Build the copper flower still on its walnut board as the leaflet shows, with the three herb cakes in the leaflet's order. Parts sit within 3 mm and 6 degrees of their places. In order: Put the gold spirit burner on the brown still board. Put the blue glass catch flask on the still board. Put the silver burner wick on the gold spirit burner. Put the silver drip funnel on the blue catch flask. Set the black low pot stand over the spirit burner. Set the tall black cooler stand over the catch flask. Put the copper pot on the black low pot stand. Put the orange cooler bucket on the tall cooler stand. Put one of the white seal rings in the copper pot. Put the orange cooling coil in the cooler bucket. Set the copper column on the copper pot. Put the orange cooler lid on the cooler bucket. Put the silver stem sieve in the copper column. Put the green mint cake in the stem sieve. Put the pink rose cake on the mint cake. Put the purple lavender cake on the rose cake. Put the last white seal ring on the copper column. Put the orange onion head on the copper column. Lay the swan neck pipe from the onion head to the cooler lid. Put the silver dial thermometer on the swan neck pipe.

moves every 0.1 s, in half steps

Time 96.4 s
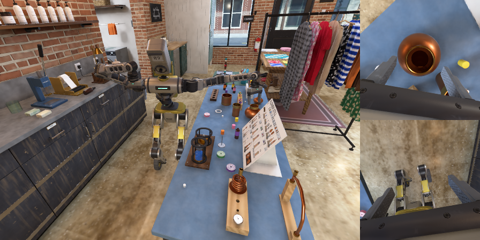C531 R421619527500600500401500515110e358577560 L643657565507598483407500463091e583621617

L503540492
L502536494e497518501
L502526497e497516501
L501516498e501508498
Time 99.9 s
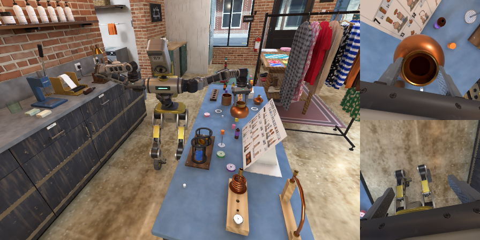C531 R421619527500600500401500515110e358578560 L597638523502598482400501494067e589607603

L417496437500516500500
L417496437500518500500
L415496436499518502500
L415494436499518502500
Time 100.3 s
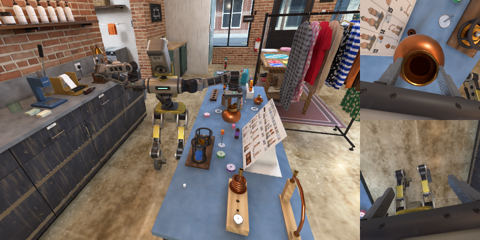C531 R421619527500600500401500515110e358578560 L579638509499598482400500508067e593609587

L417492437500518500500
L418492440498518499500
L420492443497516501500
L430492450499514502500
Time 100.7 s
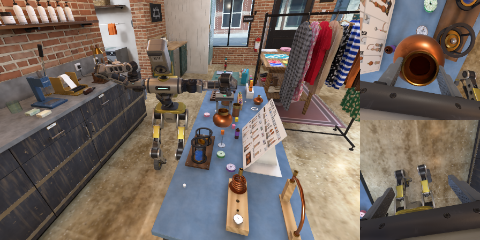C531 R421619527500600500401500515110e358578560 L561636495497598482402501520067e592615565

L443494459500512500500e482520424
L459498471500510500500e487510454
L475500484e493506474
L488500492e498504489
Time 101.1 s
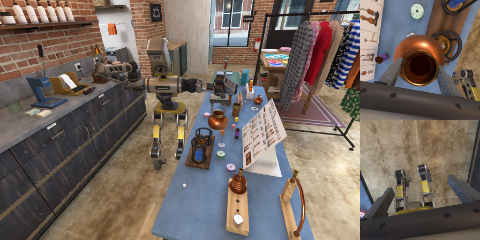C531 R421619527500600500401500515110e358577560 L553637490496598482403501526067e589618553

hold
hold
L501498503500502500500
hold
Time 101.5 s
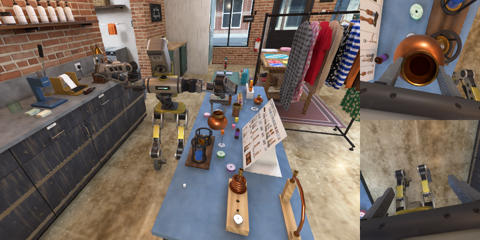C531 R421619527500600500401500515110e358577560 L553637490496598482404500527067e589618553

hold
L488496497
L476496494499500502500
L462498489
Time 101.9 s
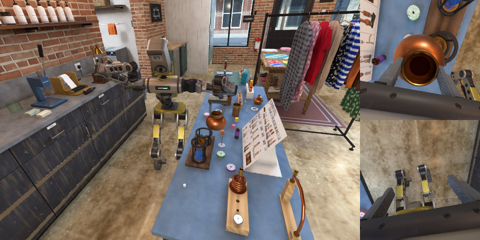C531 R421619527500600500401500515110e358577560 L549637489495598482404500527067e588619551

L451498487
L440498485
L436500485e475498453
L440504485499500502500e481492466
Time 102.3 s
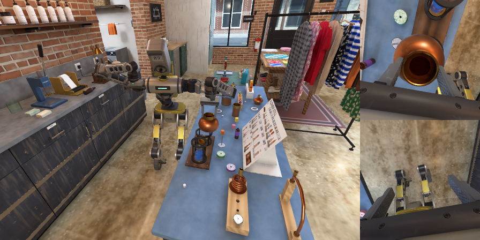C531 R421619527500600500401500515110e358577560 L536637485495598482404500527067e583620541

L451506487e484490473
L471514493e493494488
L489520498e502496501
L497518501
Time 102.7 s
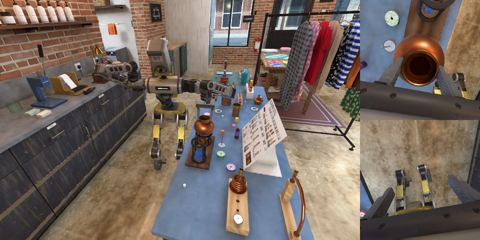C531 R421619527500600500401500515110e358578560 L531641484494598481404499527067e581619538

L500514500
L502512501
L500510500
L500504500
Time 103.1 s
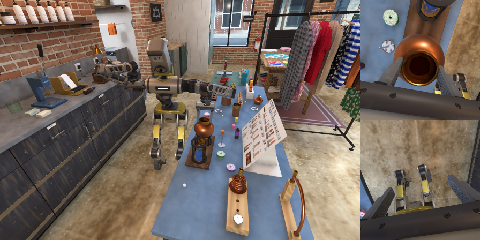C531 R421619527500600500401500515110e358578560 L531644484494598481404499527067e582620539

hold
hold
L500498500498500499516
L501498498
hold
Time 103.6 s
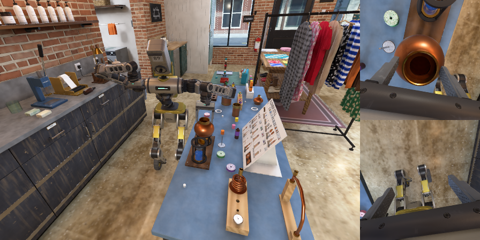C531 R421619527500600500401500515110e358578560 L531644483495598481404500527083e582620539

L500500500
hold
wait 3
L500486500
L500472500
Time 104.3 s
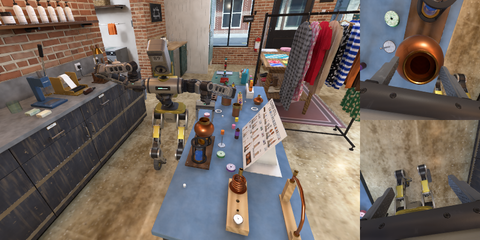C531 R421619527500600500401500515110e358578560 L531642484495598481404500527083e582619539

L507460504500502500500
L519454515500504500500
L544468531500512500500
L567492548499518502527
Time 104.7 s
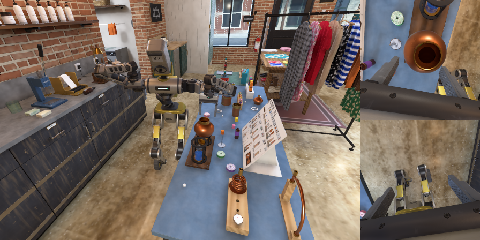C531 R421619527500600500401500515110e358578560 L538634488493598481406500533083e583617541

L577508557499520502500
L579514558500522500500
L577520557500522500500
L576524556499520502500
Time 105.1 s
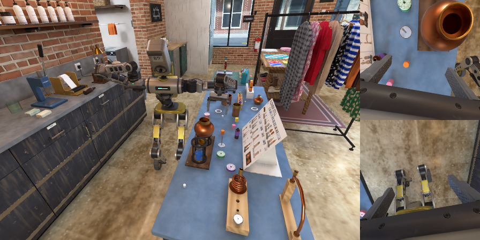C531 R421619527500600500401500515110e358578560 L555638501489598481412500548110e592616565

L576524556497520501500
L576524556497522501500
L577526557500522500500
L578528555500520500500
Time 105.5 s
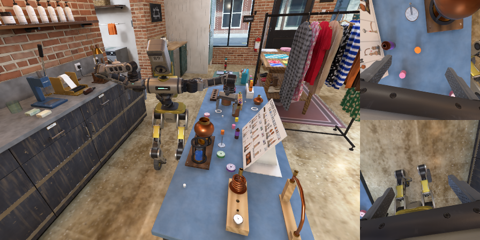C531 R421619527500600500401500515110e358578560 L572644514486597482421500561110e593612589

L575526553500520500500e487502568
L569526552499518502500e486510558
L557524544499516502500
L547518535500514500500
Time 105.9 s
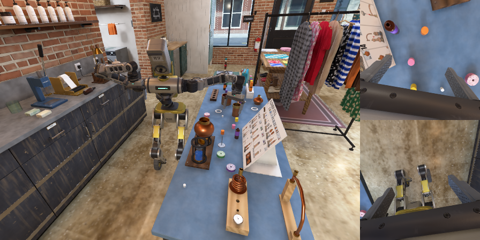C531 R421619528500600500401500515110e358577560 L586649525482597483430500571110e590613603

L534512524501510498500
L524508518501506498500
L513504509
hold
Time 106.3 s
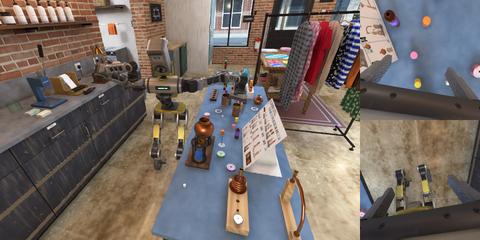C531 R421619527500600500401500515110e358577560 L591651528482597484433500574110e588613606

L500500500500500500500
hold
B499500500
B495500500
B487500499
B477500499
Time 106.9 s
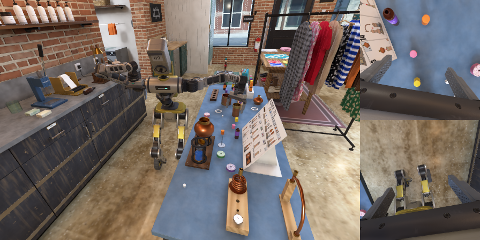C531 R421619530500600500401500515110e358577563 L591651530482597484433500574110e589613608

B468500498
B460500498
L500500500 B453500498
B447500498
